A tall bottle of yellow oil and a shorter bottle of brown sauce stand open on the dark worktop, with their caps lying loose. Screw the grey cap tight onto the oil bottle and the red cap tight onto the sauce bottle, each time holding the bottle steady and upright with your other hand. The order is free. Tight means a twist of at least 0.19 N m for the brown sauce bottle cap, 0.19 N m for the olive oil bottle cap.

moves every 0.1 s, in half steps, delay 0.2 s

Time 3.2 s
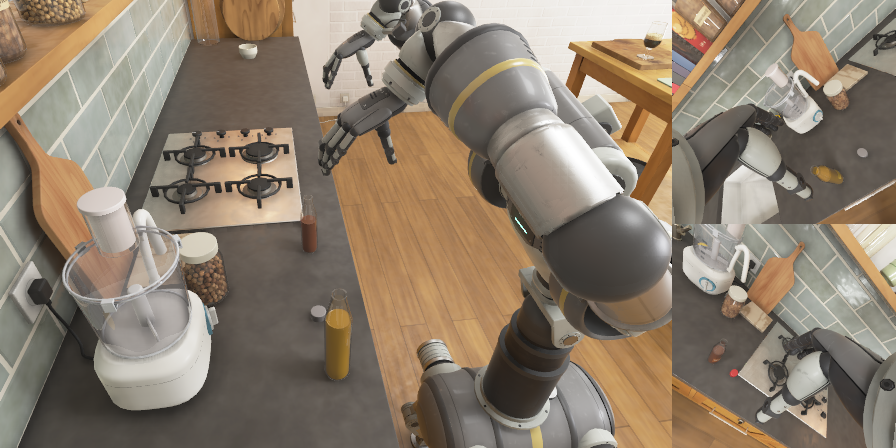C538 R510591497500600500401500487081t513490603i518589604m503590605r489590602l476588586e577602535 L510579389500600500599500513081t513510603i518411604m503411605r489410602l476412586e560561320

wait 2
Li501500500r500509501l500502501
Lm501500500r500536496l502520506
Li502500500m502500500r502554473l505545497
Lr502543457l506551473
Lr502520462l504532460
Lr501503481
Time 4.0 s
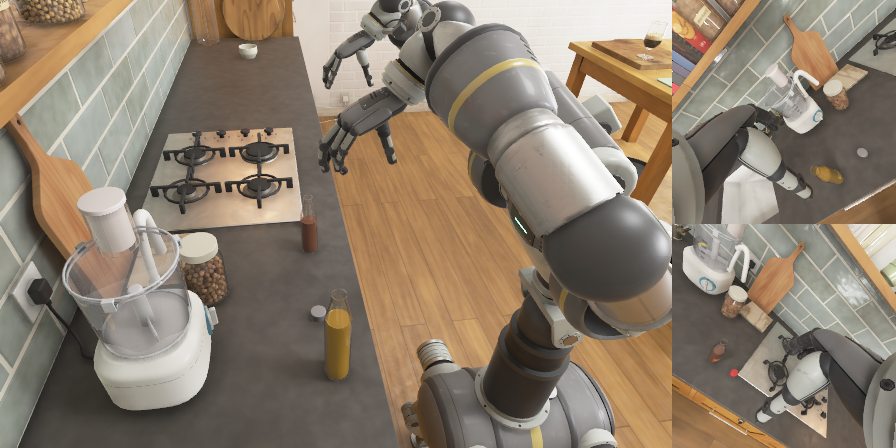C538 R510591497500600500401500487081t513490603i518589604m503590605r489590602l476588586e577602535 L510579389500600500599500513081t513510603i519411604m504411605r490447596l479435591e560561320

Ll500500488
Lr500500498l500500496
Lr500499497l500500498
Ri501500500r500491501l500498501
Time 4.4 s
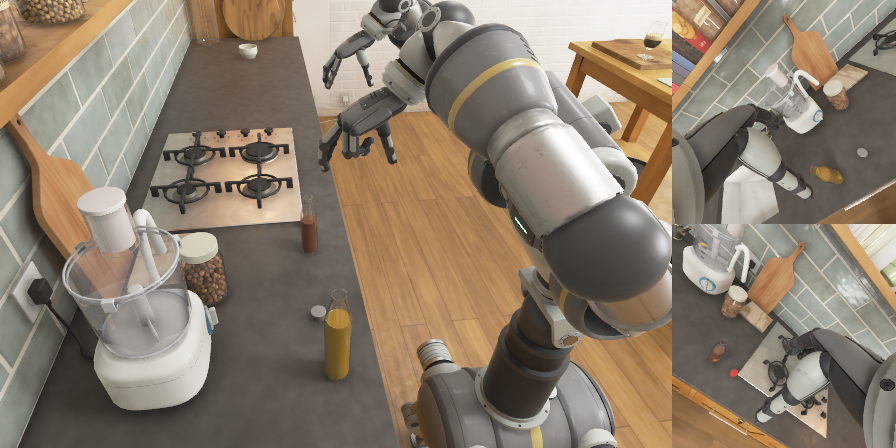C538 R510591497500600500401500487081t513490603i518589604m503590605r489590602l476588586e577602535 L510579389500600500599500513081t513511603i520411604m505411605r492467559l482467552e560561320

Rm501500500r500464495l502480506
Ri502500500m502500500r502447473l505455497
Rr502457456l506449473
Rl503468461
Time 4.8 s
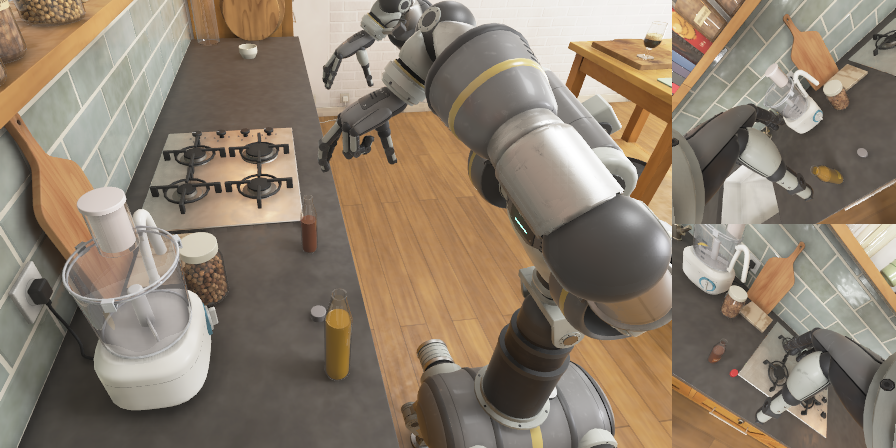C538 R510591497500600500401500487081t513490603i518589604m504590605r489576603l477582589e577602535 L510579389500600500599500513081t513511603i520411604m505411605r492466556l482467550e560561320

Rl502490471
Rl500500486
Rr500501496l501501495
R504492500 L504490502e490508501
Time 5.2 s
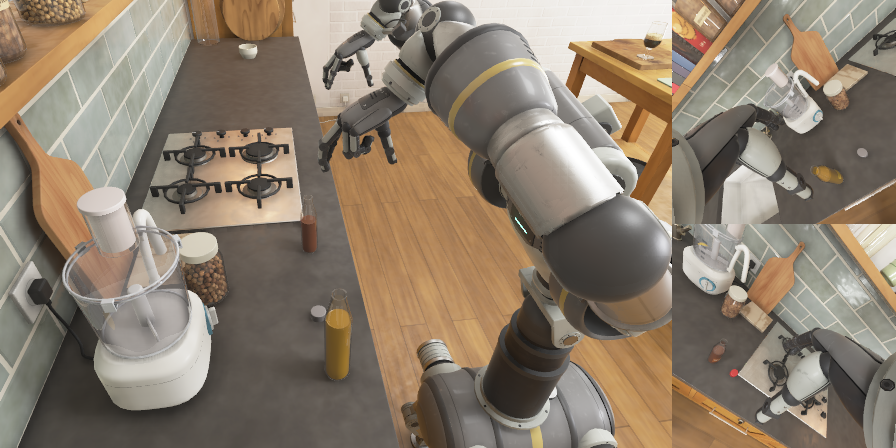C538 R510591497500600500401500487081t513489603i520589604m505590605r491533560l482532555e577602535 L510579389500600500599500513081t513511603i520411604m505411605r492466556l482467550e560561320

R508474501500500502500e502484500 L508472501500500502500e474514506
R508456501r500500499e496472498 L510456501e471514513
R504452500e487468493 L506452499e472512521
R498466500e485476493 L498468500e477510518
